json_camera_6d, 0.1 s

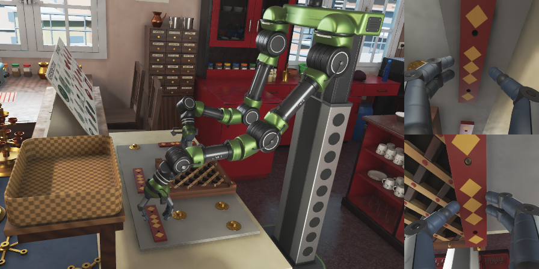R -73 96 1697, -8 92 38, -29 -39 88, 38, tips 0 -27 144, 12 28 146, -12 28 146. L -166 292 1260, -9 91 41, -95 5 -32, 52, tips 0 35 145, 12 -34 147, -12 -34 147. Base. Camera 808, 8 -92 -37
{"right": {"position": [-0.073, 0.096, 1.697], "rotation": [-0.954, 0.043, -0.296, -0.289, -0.387, 0.876], "gripper": 0.038, "thumb": [0.000, -0.027, 0.144], "index": [0.012, 0.028, 0.146], "middle": [-0.012, 0.028, 0.146]}, "left": {"position": [-0.166, 0.292, 1.260], "rotation": [0.312, 0.413, -0.856, -0.946, 0.052, -0.320], "gripper": 0.052, "thumb": [0.000, 0.035, 0.145], "index": [0.012, -0.034, 0.147], "middle": [-0.012, -0.034, 0.147]}, "base": [0.000, 0.000, 0.000]}

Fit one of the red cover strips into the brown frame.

{"right": {"position": [-0.074, 0.106, 1.699], "rotation": [-0.954, 0.044, -0.296, -0.288, -0.398, 0.871], "gripper": 0.023, "thumb": [0.000, -0.007, 0.138], "index": [0.012, 0.010, 0.141], "middle": [-0.012, 0.011, 0.141]}, "left": {"position": [-0.166, 0.293, 1.260], "rotation": [0.312, 0.413, -0.856, -0.946, 0.053, -0.320], "gripper": 0.052, "thumb": [0.000, 0.035, 0.145], "index": [0.012, -0.034, 0.147], "middle": [-0.012, -0.034, 0.147]}, "base": [0.000, 0.000, 0.000]}
